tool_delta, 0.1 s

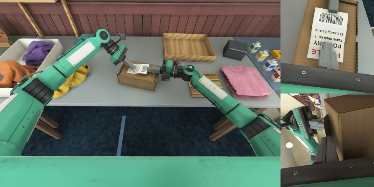R 48 486 516, -97 10 23, 9 100 -2, 0. L -47 489 544, 69 70 -19, -27 1 -96, 0. Base. Head 0 54. Camera 1343, 0 81 59, 100 0 0

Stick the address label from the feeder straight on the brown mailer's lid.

R500502500500500501501 L488500512499499499500 B500500500
